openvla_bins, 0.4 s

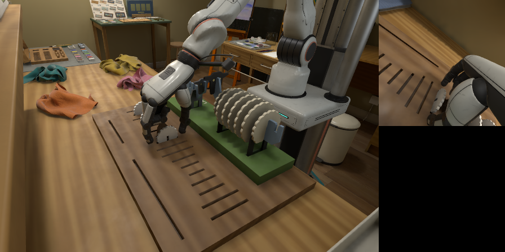R -64 18 651, -3 85 52, -85 25 -46, 52, tips 21 16 177, 22 117 178, 9 62 105, -14 58 94, -30 55 85. Camera 405, 3 -85 -52

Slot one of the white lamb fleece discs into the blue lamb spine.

128 128 129 128 128 128 98 128 128 128 128 128 128 128 128 128 128 128 128 128 128 128
